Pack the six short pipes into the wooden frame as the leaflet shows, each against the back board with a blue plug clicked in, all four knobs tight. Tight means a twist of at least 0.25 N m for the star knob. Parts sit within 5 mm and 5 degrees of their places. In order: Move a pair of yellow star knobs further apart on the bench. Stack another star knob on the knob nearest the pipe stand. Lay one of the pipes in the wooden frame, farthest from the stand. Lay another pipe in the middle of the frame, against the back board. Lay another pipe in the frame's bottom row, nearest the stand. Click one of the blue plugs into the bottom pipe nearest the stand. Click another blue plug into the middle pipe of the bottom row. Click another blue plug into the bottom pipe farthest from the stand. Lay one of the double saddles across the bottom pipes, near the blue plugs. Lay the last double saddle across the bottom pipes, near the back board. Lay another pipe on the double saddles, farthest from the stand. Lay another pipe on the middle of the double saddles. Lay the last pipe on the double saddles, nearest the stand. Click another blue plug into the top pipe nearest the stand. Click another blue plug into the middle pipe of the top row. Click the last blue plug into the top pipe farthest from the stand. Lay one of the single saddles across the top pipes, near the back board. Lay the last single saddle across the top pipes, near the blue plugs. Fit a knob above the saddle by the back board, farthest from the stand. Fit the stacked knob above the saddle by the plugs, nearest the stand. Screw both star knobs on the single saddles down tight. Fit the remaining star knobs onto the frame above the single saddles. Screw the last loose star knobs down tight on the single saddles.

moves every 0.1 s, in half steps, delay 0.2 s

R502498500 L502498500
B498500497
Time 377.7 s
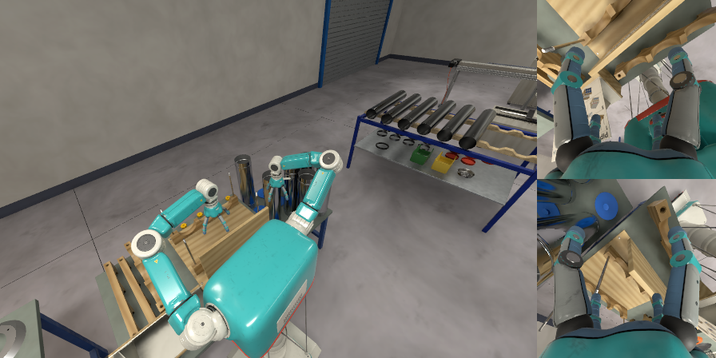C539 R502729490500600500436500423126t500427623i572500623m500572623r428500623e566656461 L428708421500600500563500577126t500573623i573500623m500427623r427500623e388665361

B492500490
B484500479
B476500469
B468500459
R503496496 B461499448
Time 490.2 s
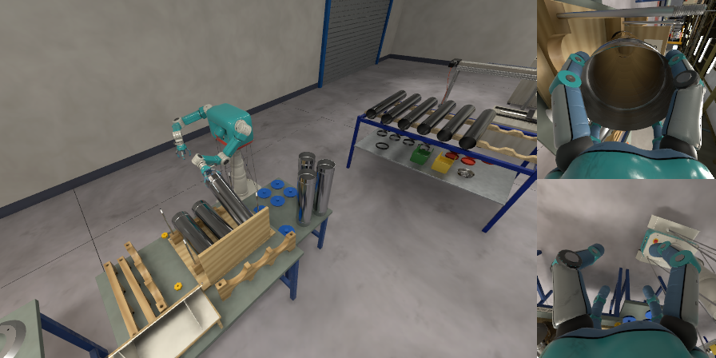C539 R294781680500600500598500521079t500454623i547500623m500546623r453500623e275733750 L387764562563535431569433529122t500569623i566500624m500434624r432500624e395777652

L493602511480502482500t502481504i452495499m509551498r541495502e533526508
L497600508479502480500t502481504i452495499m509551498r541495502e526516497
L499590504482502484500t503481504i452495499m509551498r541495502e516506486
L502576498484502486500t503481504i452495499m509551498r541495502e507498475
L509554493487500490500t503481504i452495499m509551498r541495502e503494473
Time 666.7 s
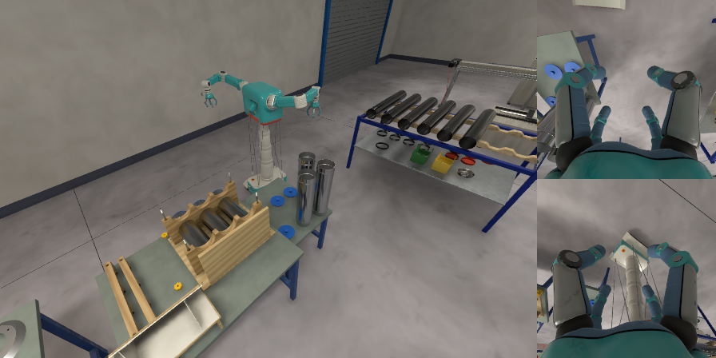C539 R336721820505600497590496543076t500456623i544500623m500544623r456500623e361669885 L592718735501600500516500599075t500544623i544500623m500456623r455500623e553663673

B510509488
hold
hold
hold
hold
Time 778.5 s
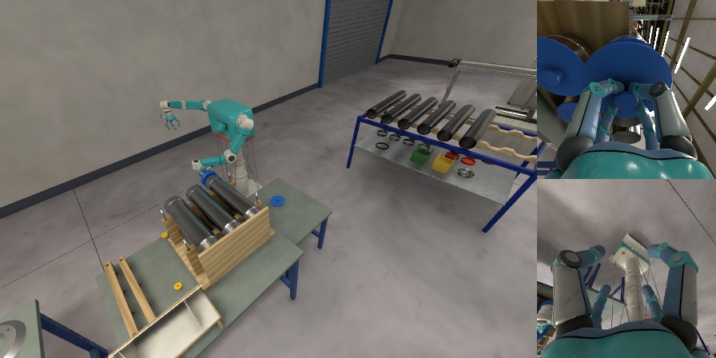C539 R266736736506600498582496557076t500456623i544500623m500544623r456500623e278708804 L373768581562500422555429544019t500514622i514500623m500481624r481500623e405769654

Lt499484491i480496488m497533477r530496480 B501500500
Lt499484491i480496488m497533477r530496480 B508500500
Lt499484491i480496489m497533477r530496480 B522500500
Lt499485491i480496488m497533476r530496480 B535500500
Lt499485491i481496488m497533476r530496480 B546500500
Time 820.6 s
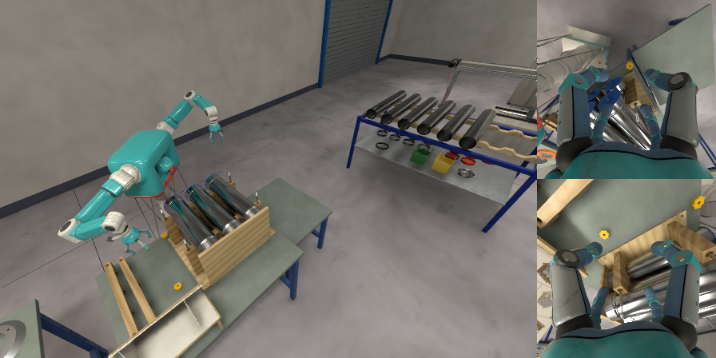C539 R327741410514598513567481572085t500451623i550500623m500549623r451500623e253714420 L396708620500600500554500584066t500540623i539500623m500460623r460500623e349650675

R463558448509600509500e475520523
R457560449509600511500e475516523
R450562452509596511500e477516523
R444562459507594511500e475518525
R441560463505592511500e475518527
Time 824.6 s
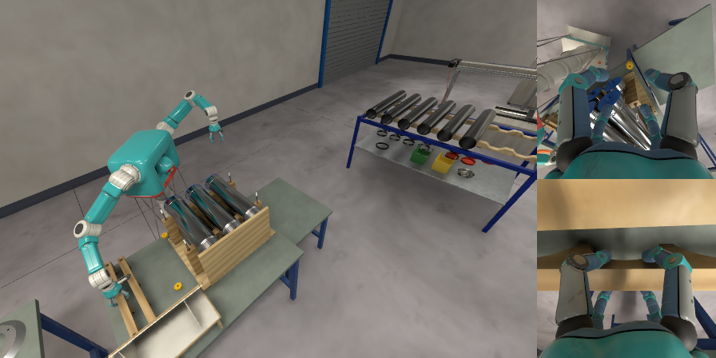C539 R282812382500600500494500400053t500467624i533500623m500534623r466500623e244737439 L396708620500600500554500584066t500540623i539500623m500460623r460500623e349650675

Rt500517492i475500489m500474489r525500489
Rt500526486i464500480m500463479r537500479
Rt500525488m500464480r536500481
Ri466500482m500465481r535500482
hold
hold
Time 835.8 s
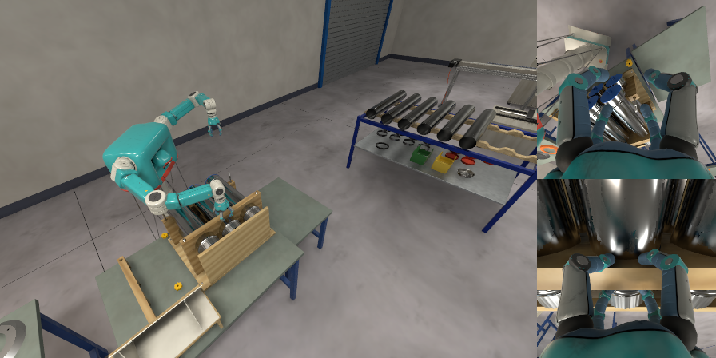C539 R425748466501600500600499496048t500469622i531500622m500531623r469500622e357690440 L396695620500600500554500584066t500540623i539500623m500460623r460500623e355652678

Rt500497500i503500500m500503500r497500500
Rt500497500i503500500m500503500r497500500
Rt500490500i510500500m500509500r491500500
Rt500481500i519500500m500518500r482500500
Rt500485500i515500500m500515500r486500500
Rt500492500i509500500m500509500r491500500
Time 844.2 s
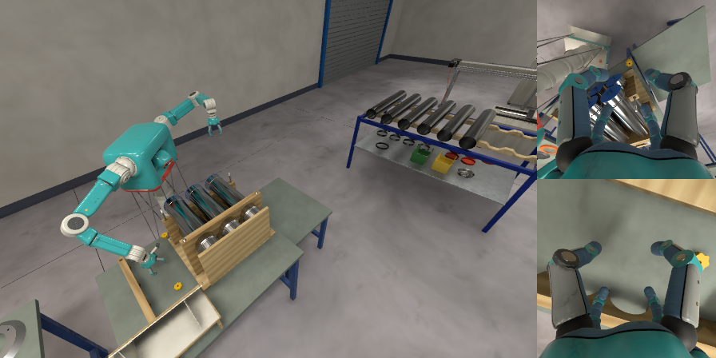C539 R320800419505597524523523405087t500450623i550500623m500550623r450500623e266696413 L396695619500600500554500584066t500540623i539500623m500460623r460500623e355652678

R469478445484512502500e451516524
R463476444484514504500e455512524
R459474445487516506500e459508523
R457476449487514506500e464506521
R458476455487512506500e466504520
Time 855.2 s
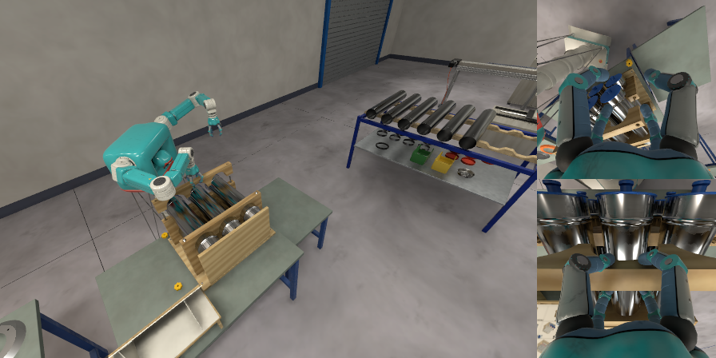C539 R373727521500600500600500496047t500470622i530500622m500531623r469500622e364676449 L396695619500600500554500584066t500540623i539500623m500460623r460500623e355652678

Ri466498482m498464480r536499481
R496494500i466498482m498464480r535498481
Ri466498482m498464480r535498481
Ri466498482m498464480r536498481
Ri466498482m498464480r536498481
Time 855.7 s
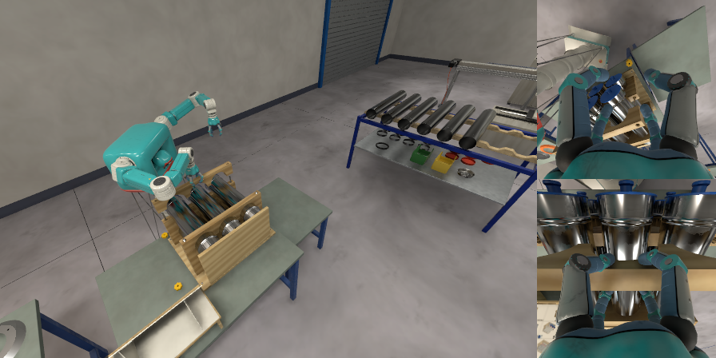C539 R373727521500600500600500496047t500470622i530500622m500531623r469500622e364676449 L396695619500600500554500584066t500540623i539500623m500460623r460500623e355652678

Ri466498482m498464480r536498481
R498512500i466498482m498464480r536498481
R498542500i466498482m498464480r536498481
R498566500i466498482m498464480r536498481
R498576500i466498482m498464480r536498481
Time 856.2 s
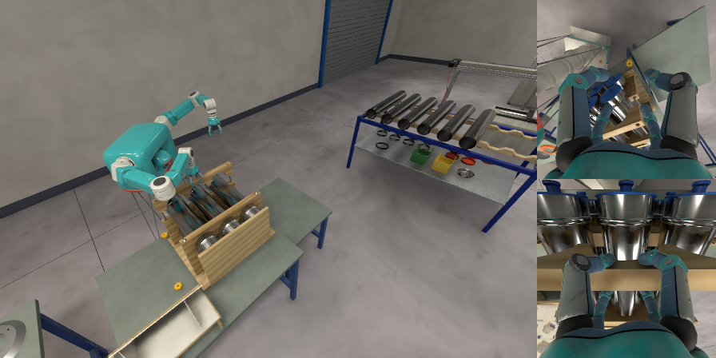C539 R373732522500600500600501496047t500470622i530500622m500531623r469500622e364679449 L396695620500600500554500584066t500540623i539500623m500460623r460500623e355652678

R496568500i466498482m498464480r536498481
R496546500i466498482m498464480r536498480
R498524502i466498482m498464480r536498480
R498508500i466498482m498464480r536498481
Ri466498482m498464480r535498480
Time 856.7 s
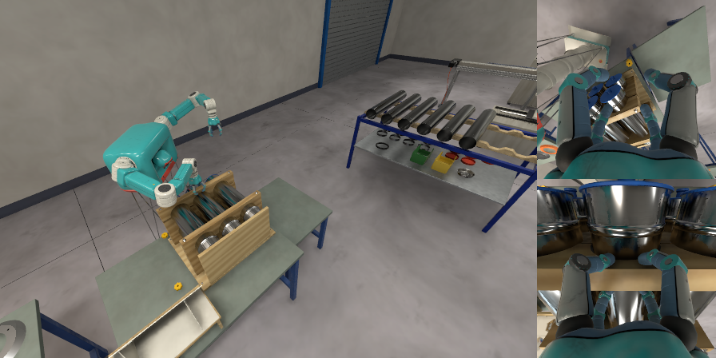C539 R373748522500600500600500496047t500470622i530500622m500531622r469500622e363689450 L396695619500600500554500584066t500540623i539500623m500460623r460500623e355652678

Ri466498482m498464480r535498481
Ri466498482m497464480r535498481
R498502500t500513496i481499494m498480493r520499493
Rt500501500i499500500m500499500r501500500
Rt500499500i501500500m500501500r499500500
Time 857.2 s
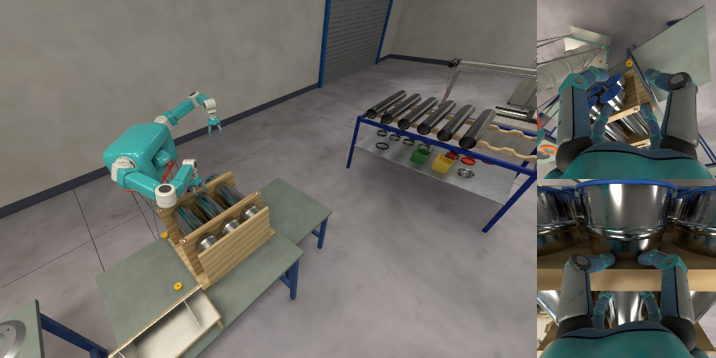C539 R373748522500600500600500496047t500470622i530500622m500531622r469500622e363689450 L396695619500600500554500584066t500540623i539500623m500460623r460500623e355652678

Rt500498500i502500500m500502500r498500500
Rt500497500i503500500m500503500r497500500
Rt500492500i508500500m500507500r493500500
Rt500487500i513500500m500512500r488500500
Rt500490500i511500500m500510500r490500500
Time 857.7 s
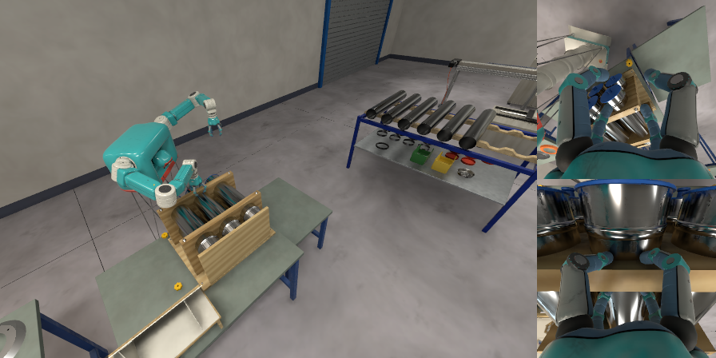C539 R373749522500600500600500496057t500465623i535500623m500536623r464500623e363689450 L396695620500600500554500584066t500540623i539500623m500460623r460500623e355652678

R498496500t500495500i506500500m500505500r495500500
hold
hold
hold
R498486500
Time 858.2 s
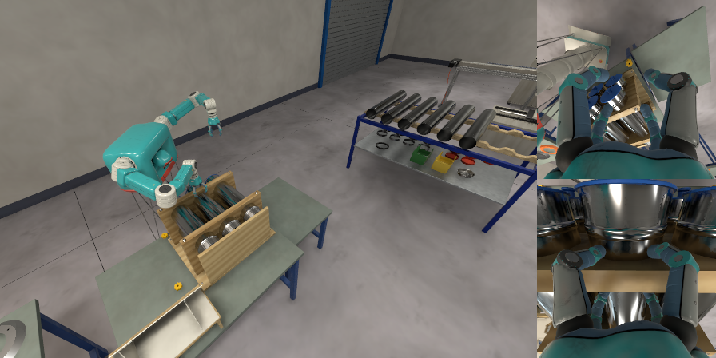C539 R373749522500600500600500496075t500456623i544500623m500544623r456500623e363689450 L396695619500600500554500584066t500540623i539500623m500460623r460500623e355652678

R498468500
R498450498
R498438498
R498430500
R498428500
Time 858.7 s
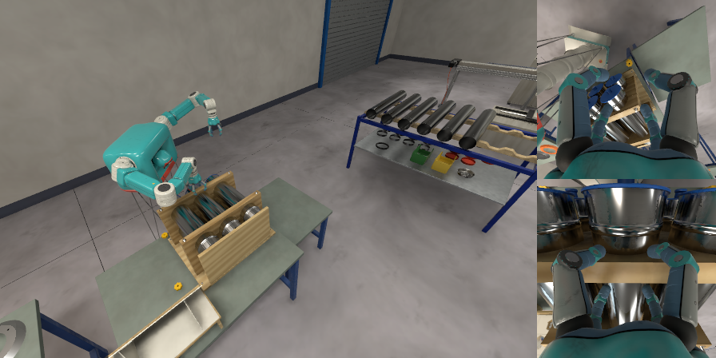C539 R373739522500600500600500496075t500456623i544500623m500544623r456500623e364684449 L396695619500600500554500584066t500540623i539500623m500460623r460500623e355652678

R498444500
R498472500
hold
hold
hold
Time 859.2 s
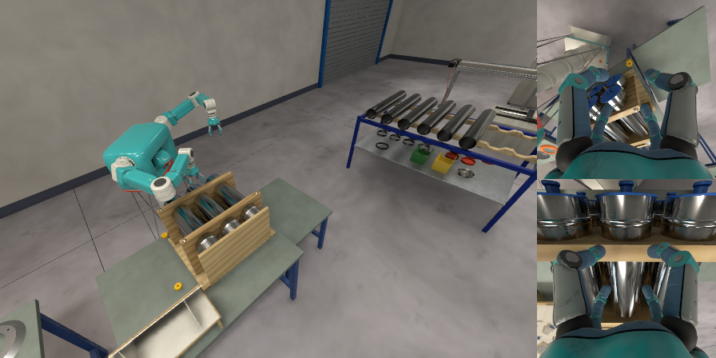C539 R373728522500600500600500496075t500456623i544500623m500544623r456500623e364677449 L396695620500600500554500584066t500540623i539500623m500460623r460500623e355652678

hold
R492504469t500504500i496500500m500496500r504500500e482496470
R488510435500498502500i494500500m500494500r506500500e462496440
R481516412500496504500t500513498i481500497m500481497r519500497
R476518402500496504500t500503500i496500500m500495500r505500500
R476516400t500499501i502500501m500502501r498500501
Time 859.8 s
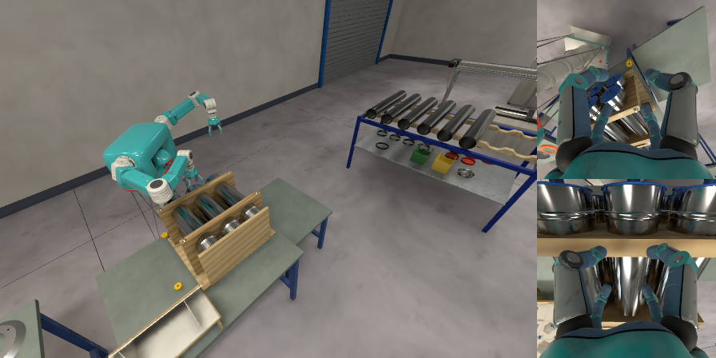C539 R372730512499600500600502497068t500459623i540500623m500540623r460500623e357677438 L396695620500600500554500584066t500540623i539500623m500460623r460500623e355652678

R473518399500498504500
R473518399500500504500
R471520399m500502500
R469522399498502502500
R470522401
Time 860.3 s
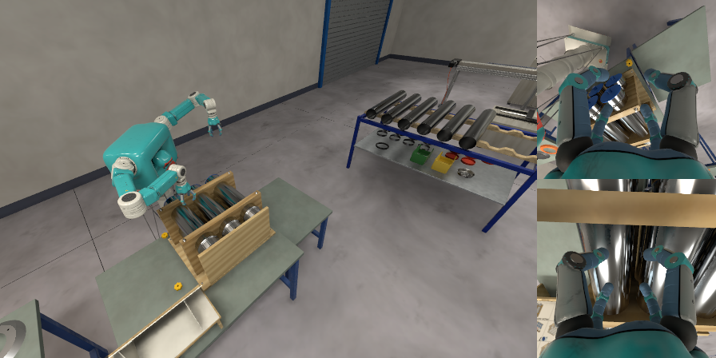C539 R364736481496600501600504498065t500460623i539500623m500539624r461500623e331674417 L396695619500600500554500584066t500540623i539500623m500460623r460500623e355652678

R468526403500502502500
R468530403500502502500
R470534403498502502500
R472538407498502502500
R475544408500502502500
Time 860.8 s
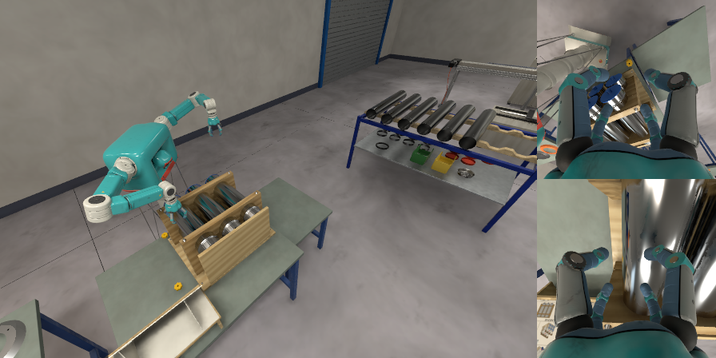C539 R357744456494600501600506496066t500460623i539500623m500539623r461500623e307665410 L396695619500600500554500584066t500540623i539500623m500460623r460500623e355652678

R475548410
R475552412
R479554414500500498500
R481558416
R482564418500500498500
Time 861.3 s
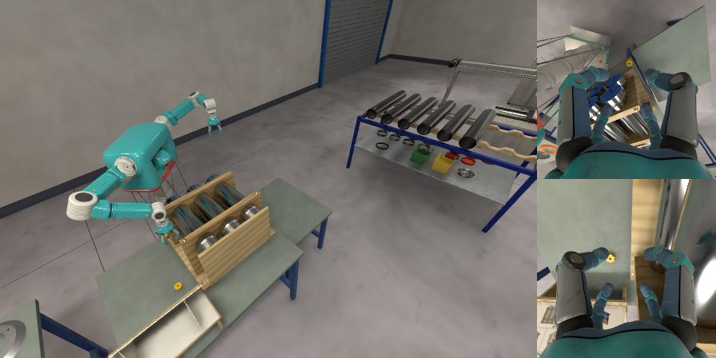C539 R350758431493600501600507495066t500460623i539500623m500539623r461500623e298662410 L396695619500600500554500584066t500540623i539500623m500460623r460500623e355652678

R486568421501500496500
R491572425499500494500
R491578431e522544495
R494584438500500496500
R500588450499500494500
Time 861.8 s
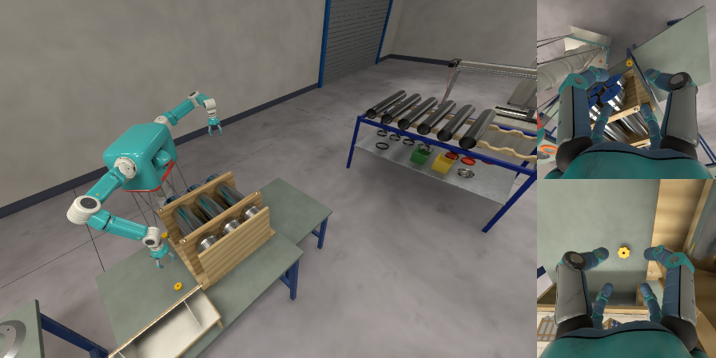C539 R346777409496600501600504495066t500460623i539500623m500539623r461500623e301671409 L396695619500600500554500584066t500540623i539500623m500460623r460500623e355652678

R499594462498500496500
R503588477
R507578493498500498500
R508566503
R507556505
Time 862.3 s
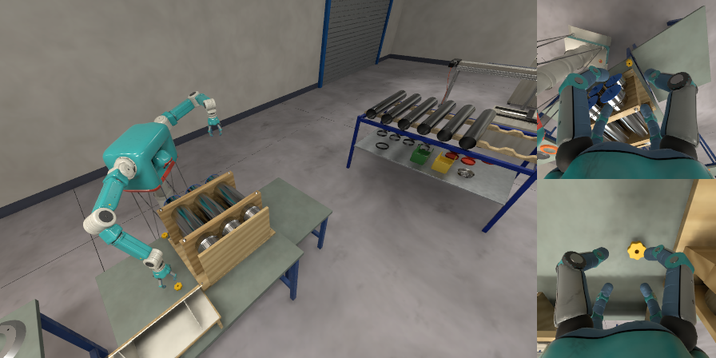C539 R347805398499600500600501495066t500460623i539500623m500539623r461500623e308691410 L396695619500600500554500584066t500540623i539500623m500460623r460500623e355652678

R504532503
hold
hold
hold
R511512507
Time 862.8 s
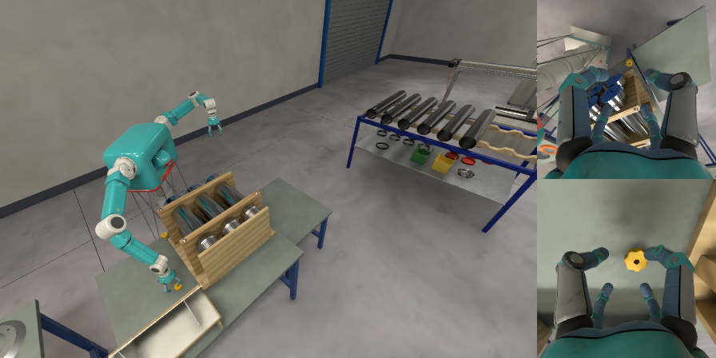C539 R348813399499600500600501495066t500460623i539500623m500539623r461500623e310699412 L396695620500600500554500584066t500540623i539500623m500460623r460500623e355652678

R522528511
R522538511
R515538508
R505536505
R500528500
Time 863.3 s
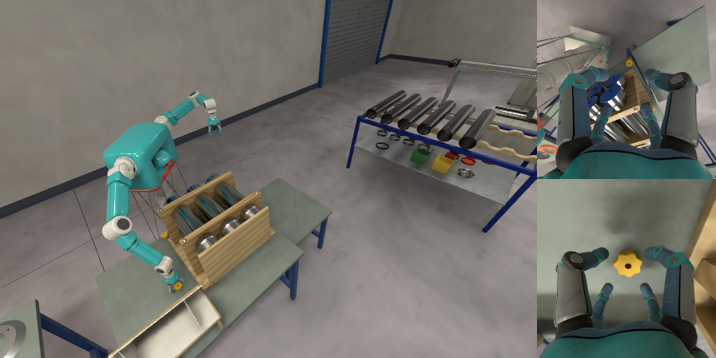C539 R353821401499600500600501495066t500460623i539500623m500539623r461500623e314707416 L396695619500600500554500584066t500540623i539500623m500460623r460500623e355652678

R498516498
hold
hold
R500496502
hold
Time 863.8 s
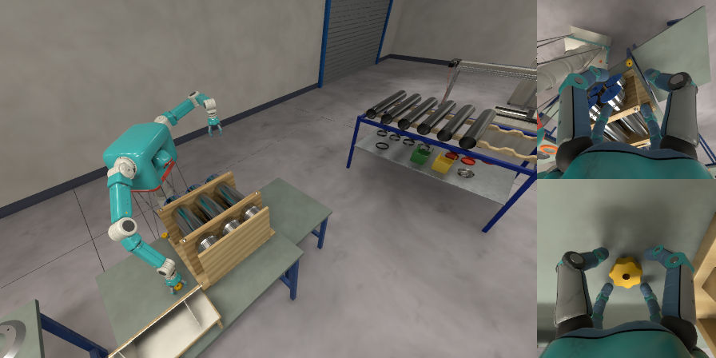C539 R353825401499600500600501495066t500460623i539500623m500539623r461500623e314712418 L396695620500600500554500584066t500540623i539500623m500460623r460500623e355652678

Rt500505500i496500500m500495500r504500500
Rt500512500i488500500m500488500r512500500
Rt500513500i488500500m500488500r512500500
Rt500513500i488500500m500487500r513500500
Rt500504498i495500498m500494498r506500498
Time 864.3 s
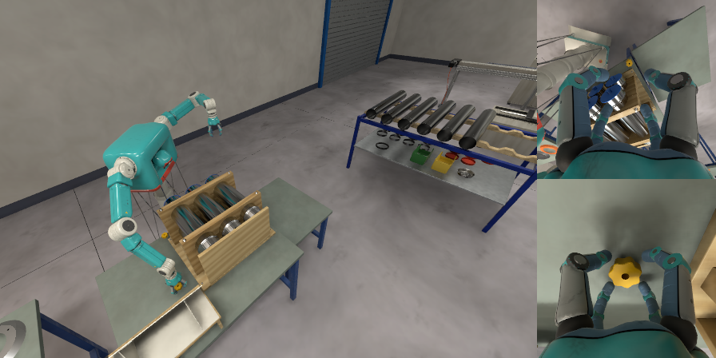C539 R353825401499600500600501495044t500472624i529500623m500530624r471500624e314712418 L396695619500600500554500584066t500540623i539500623m500460623r460500623e355652678

Rt500513494i482500492m500480492r519500492
Rt500522488i469500483m500468482r531500482
Rt500526486i465500479m500463477r536500478
Rm500464478
hold
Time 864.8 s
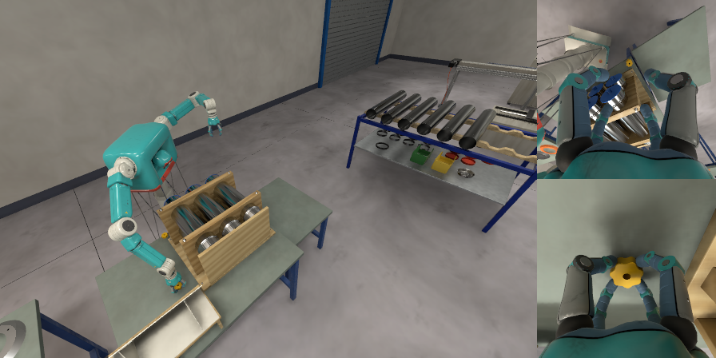C539 R353825401499600500600501495039t500475622i526500622m500527622r474500622e314712418 L396695619500600500554500584066t500540623i539500623m500460623r460500623e355652678

Ri466500480
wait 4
R500498500
hold
hold
R496472497e501470488
R491446491
R484432486
R478428487502496500500
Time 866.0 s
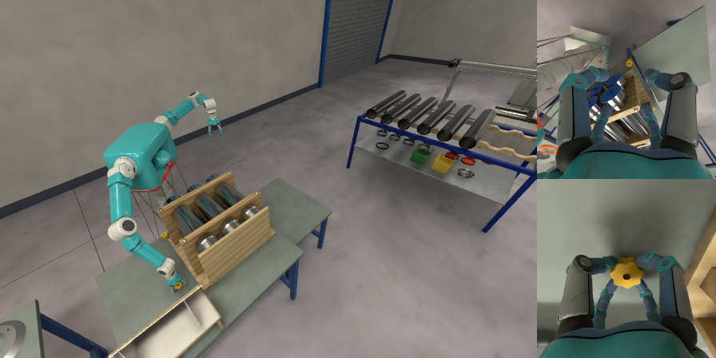C539 R352819400500600500600500495038t500475622i526500622m500526622r474500622e314706415 L396695619500600500554500584066t500540623i539500623m500460623r460500623e355652678

R480414488502490502500
R485402496502486502500
R495394507504480501500
R500394516504476503500
R503396524504476503500
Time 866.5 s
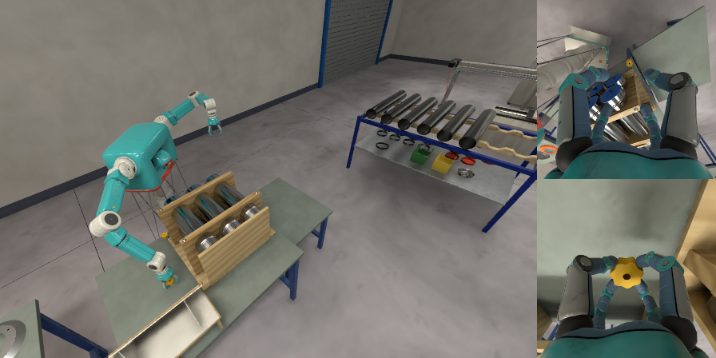C539 R348798398499600501600501504038t500475622i526500622m500526622r474500622e306684409 L396695619500600500554500584066t500540623i539500623m500460623r460500623e355652678

R505398528504476503500
R508402535504474503500
R509404543504474501500
R514408549502476502500
R517412554502478502500
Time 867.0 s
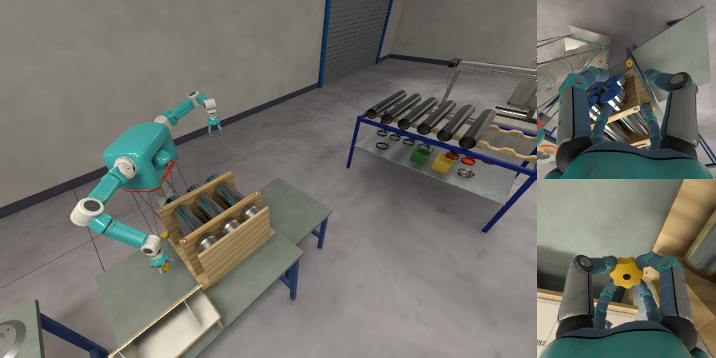C539 R350770406496600504596503528038t500475622i526500622m500526622r474500622e299665409 L396695619500600500554500584066t500540623i539500623m500460623r460500623e355652678

R520418562502478500500
R523424568502480500500
R525432573502482500500
R528440579500482500500
R531450585500484500500
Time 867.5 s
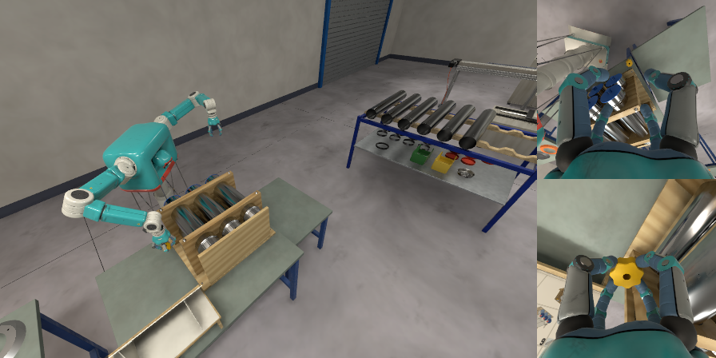C539 R356748423494600504588503547038t500475622i526500622m500526622r474500622e296658411 L396695620500600500554500584066t500540623i539500623m500460623r460500623e355652678

R533456589500488498500
R533462591500488498500
R534468593500488498500e565528504
R532472595500490496500e572526509
R532476597500490496500e578528514
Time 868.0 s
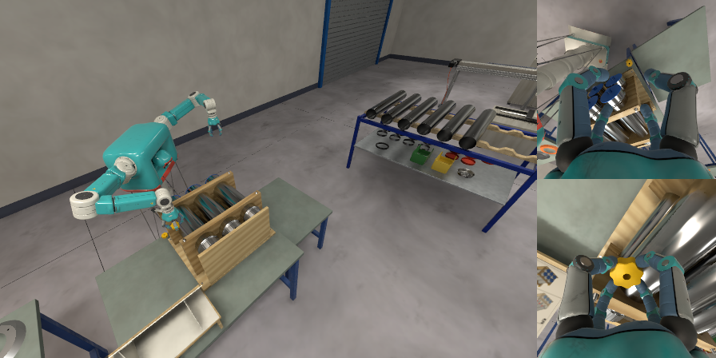C539 R366735450495600503580502560038t500475622i526500622m500526622r474500622e309664411 L396695619500600500554500584066t500540623i539500623m500460623r460500623e355652678

R532478597500490498500
R530480597500490498500
R530482597500490498500
R528482599500492498500
R526482599500492496500
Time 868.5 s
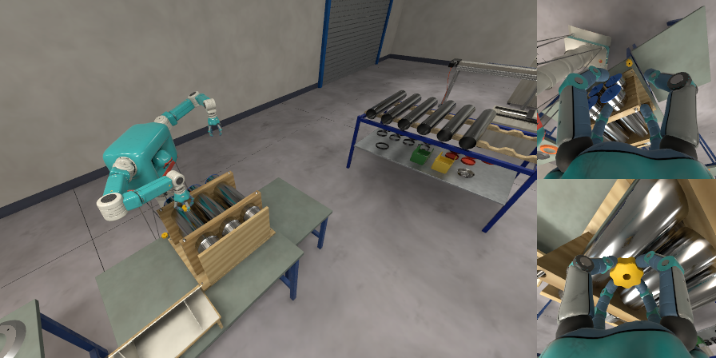C539 R374730474497600501574501567038t500475622i526500622m500526622r474500622e333672418 L396695619500600500554500584066t500540623i539500623m500460623r460500623e355652678

R524484598500492496500
R519486586500494498500
R515488569500496498500
R507492539
hold
